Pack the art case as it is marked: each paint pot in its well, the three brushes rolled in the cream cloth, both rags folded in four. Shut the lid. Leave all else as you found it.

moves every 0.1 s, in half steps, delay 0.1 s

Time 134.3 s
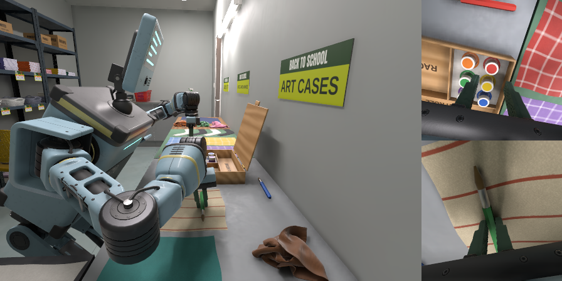C513 R494598419513598518401514494015e464561337 L476569534500600500494500600045e432536593

hold
hold
hold
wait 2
R500500500500500500512
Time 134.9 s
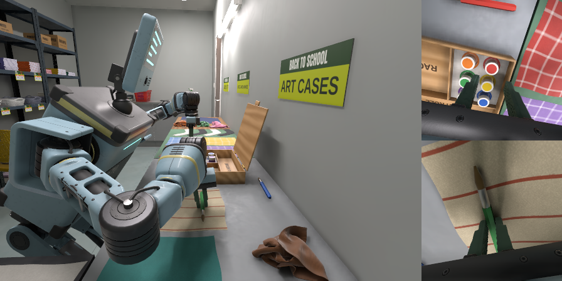C513 R494598419513598518401514494015e464561337 L476569534500600500494500600045e432536593

hold
hold
hold
hold
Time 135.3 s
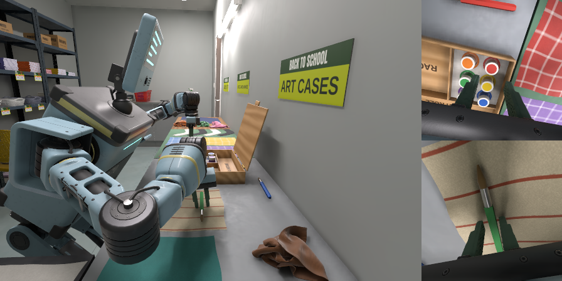C513 R494598419513598518401514494027e464561337 L476569534500600500494500600045e432536593

hold
R500488500
R501472501
R507454504
R517446508
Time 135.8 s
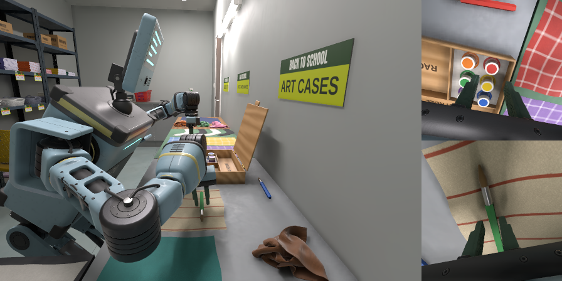C513 R494595419512598518401514494027e465560337 L476569534500600500494500600045e432536593

R536458518
R554474528501502499500
R570490535
R578496537500502497500
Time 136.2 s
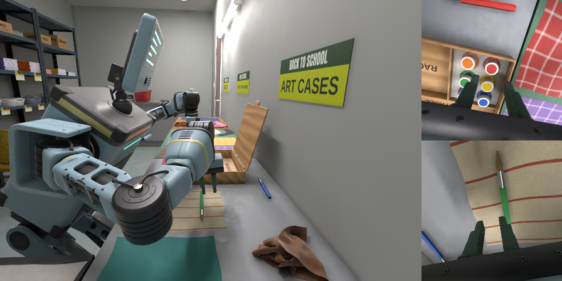C513 R501586423513597518401514495027e470555343 L476569534500600500494500600045e432536593

R580500539
R581500540500502497500
R581502540
R580502539500502497500
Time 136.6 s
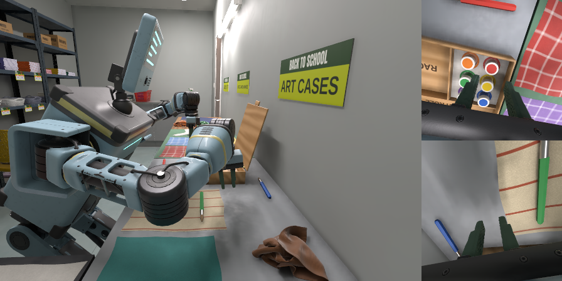C513 R519586432514597518401515496027e477554356 L476569534500600500494500600045e432536593

R580500539500504497500
R581500540
R581500540500502497500
R577504539
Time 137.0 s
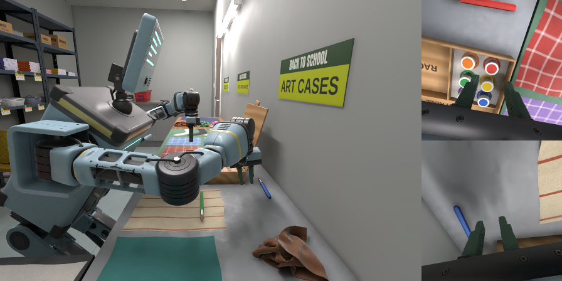C513 R539586442515597518401516498027e483550376 L476569534500600500494500600045e432536593

R571512536500502497500
R561520535
R541522526
R523520517
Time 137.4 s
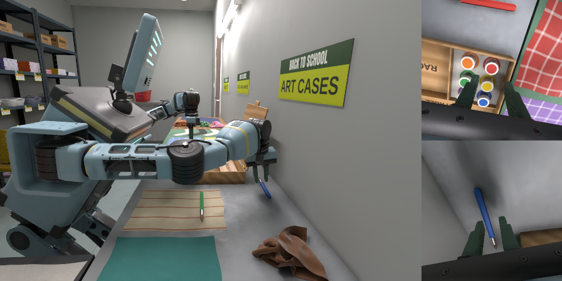C513 R552588449516597518401516499027e484548391 L476569534500600500494500600045e432536593

R510512507
hold
hold
R503506500
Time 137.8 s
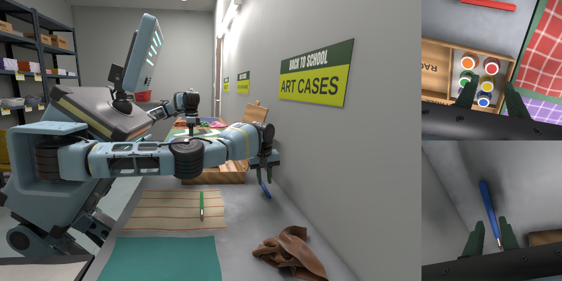C513 R555591451517597518401517499027e483548397 L476569534500600500494500600045e432536593

R503512500
R503518500
R506522500501502499500
R506520500
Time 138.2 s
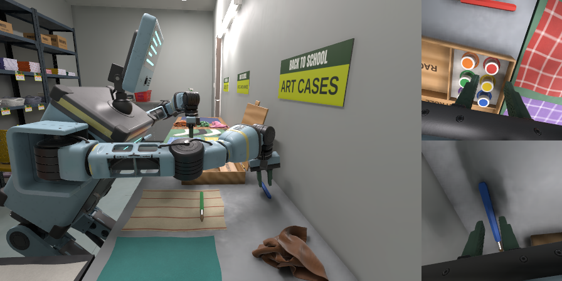C513 R555594451517597518402517499027e483549397 L476569534500600500494500600045e432536593

R503514500
R501508501
hold
R500500500
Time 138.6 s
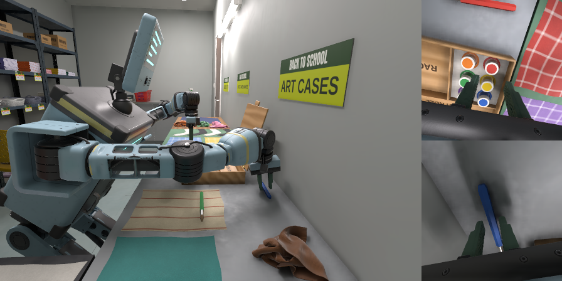C513 R556597451517597518402518500027e483551397 L476569534500600500494500600045e432536593

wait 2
R500502500
R500504500
R499506499
R499508499
R500510500
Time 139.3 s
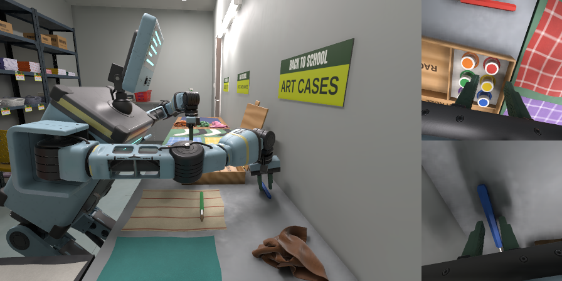C513 R556597451517597518402518500027e483551397 L476569534500600500494500600045e432536593

R500510500
R500500500
hold
hold
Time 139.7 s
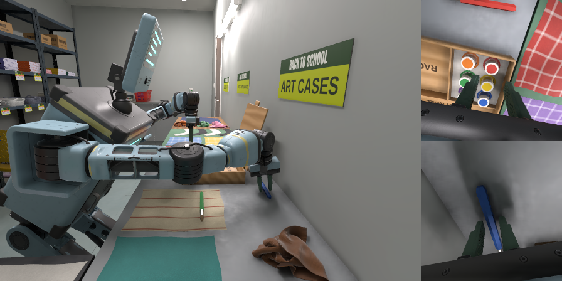C513 R556598451517597518402518500027e483552397 L476569534500600500494500600045e432536593

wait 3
R500500500500500500496
hold
R500500500499500501496
hold
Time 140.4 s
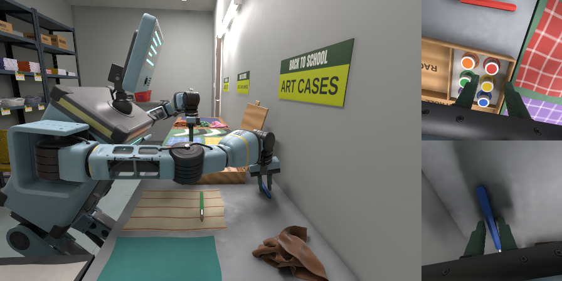C513 R556598451517597518402518500023e483552397 L476569534500600500494500600045e432536593

R500500500500498500496
R500500500
R500500500500500500496
hold
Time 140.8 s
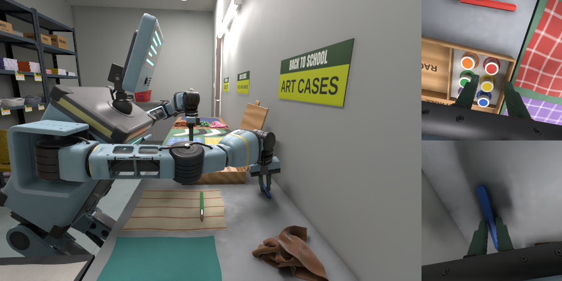C513 R556598451517597518402517499016e483552398 L476569534500600500494500600045e432536593

R500502500500500500496
hold
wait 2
R500492494
R498482482
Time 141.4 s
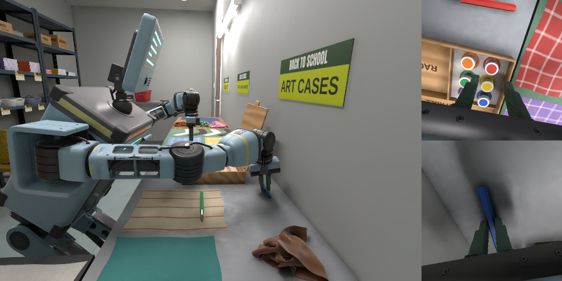C513 R556598451517597518402517499013e483551398 L476569534500600500494500600045e432536593

R495470462500498500500
R491466444500496500500
R488470429500496500500
R481476425500494500500
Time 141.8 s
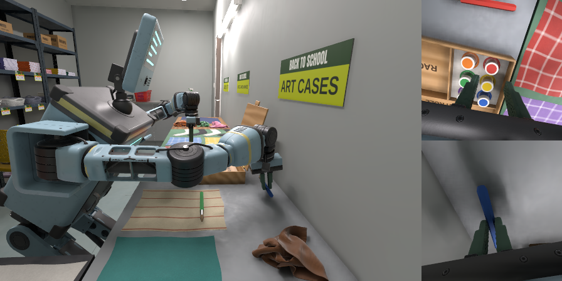C513 R554592441517597518402518497013e484550388 L476569534500600500494500600045e432536593

R468484432
R453490445500496500500
R434494461
R422498474
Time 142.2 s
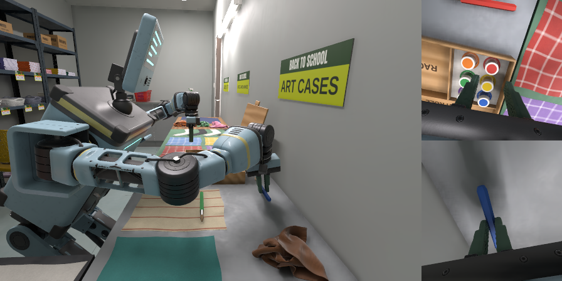C513 R546588427517597518402519494013e481551369 L476569534500600500494500600045e432536593

R416500480
R414500483
R412500481
R414500483
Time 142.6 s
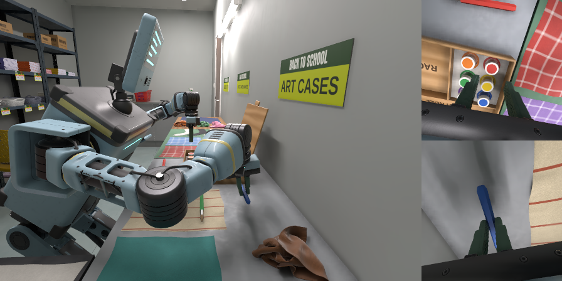C513 R527588423517597518402519494013e475555353 L476569534500600500494500600045e432536593

R415500484
R414500483
R415500481
R416502483
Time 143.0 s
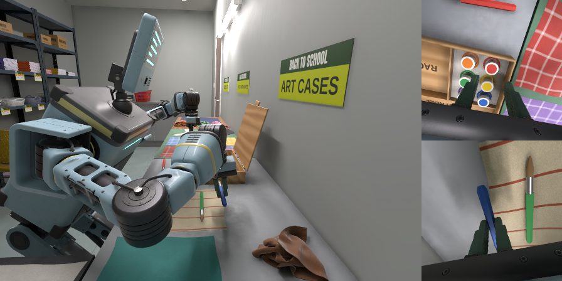C513 R508588418517597518402518494013e469557342 L476569534500600500494500600045e432536593

R421504484e471498464
R431508485
R453516491
R476524496
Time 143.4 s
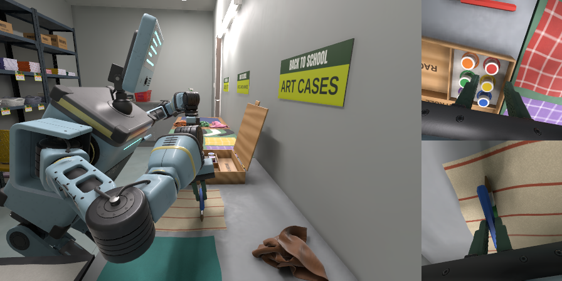C513 R492589414517597518402518494013e462557334 L476569534500600500494500600045e432536593

R490524499
R497518500
R500510500
hold
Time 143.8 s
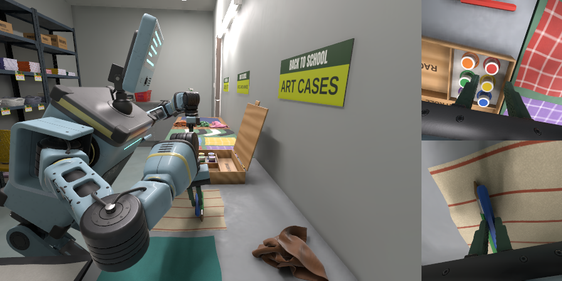C513 R490594414516597518402517494013e460560332 L476569534500600500494500600045e432536593

hold
R500500500
R500502500
R500504500
R500506500
R500508500
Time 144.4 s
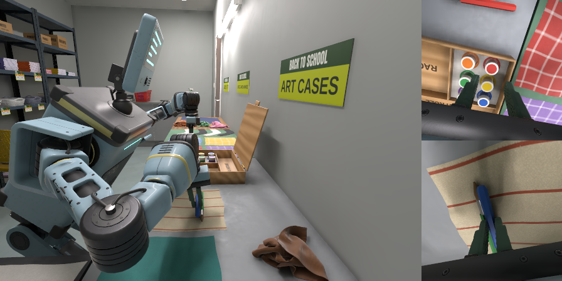C513 R490595414516597518402518494013e460560332 L476569534500600500494500600045e432536593

R500506500
R500504500
hold
hold
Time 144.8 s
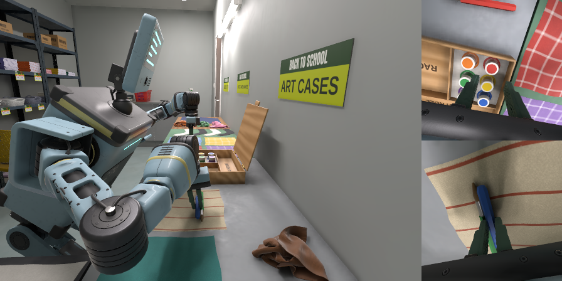C513 R490596414516597518402517494013e460561332 L476569534500600500494500600045e432536593

hold
R500500500500500500510
R500500500500500500509
hold
hold
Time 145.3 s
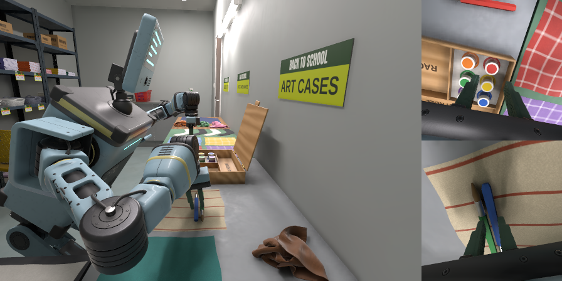C513 R490596414516597518402518494022e460561332 L476569534500600500494500600045e432536593

hold
hold
R500488500
R500474500
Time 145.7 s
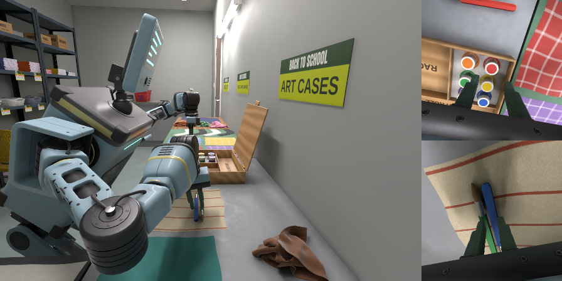C513 R490596414516597518402517494022e460561332 L476569534500600500494500600045e432536593

R500458494
R504446484
R508444472
R511448457
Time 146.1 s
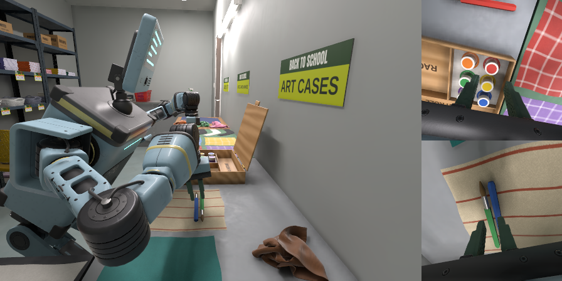C513 R490586412516597518402518494022e460557331 L476569534500600500494500600045e432536593

R512452445
R513454440e467472468
R515458442
R515462447
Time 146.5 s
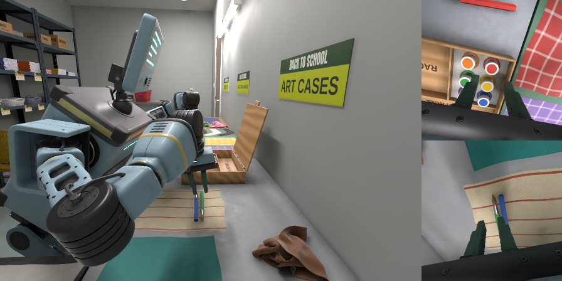C513 R493575400516597518402518494022e455551325 L476569534500600500494500600045e432536593

R511470460
R505480474
R503492489
R500498497
